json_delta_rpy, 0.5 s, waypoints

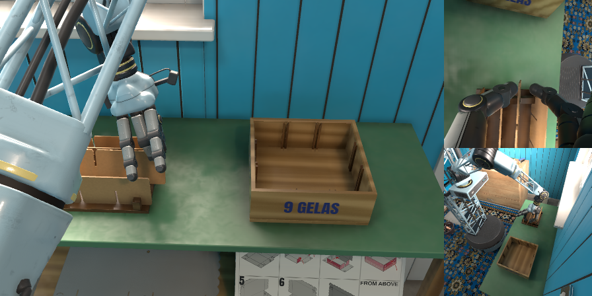R 725 -76 114, -22 -33 -92, -97 4 22, 19, tips 0 -13 176, 30 126 156, 0 30 178, -30 126 156. Camera -69 -206 773, 77 -1 -64, -1 -100 0

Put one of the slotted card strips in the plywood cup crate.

{"arm": {"position": {"x": -8.6, "y": 23.9, "z": -4.8}, "rotation": {"roll": 0.1, "pitch": 0.1, "yaw": 0.0}, "thumb": {"thumb_x": 0.0, "thumb_y": -0.1, "thumb_z": 0.1}, "index": {"index_x": 0.0, "index_y": 1.8, "index_z": -2.1}, "middle": {"middle_x": 0.0, "middle_y": 0.4, "middle_z": 0.1}, "ring": {"ring_x": 0.0, "ring_y": 1.8, "ring_z": -2.1}}}
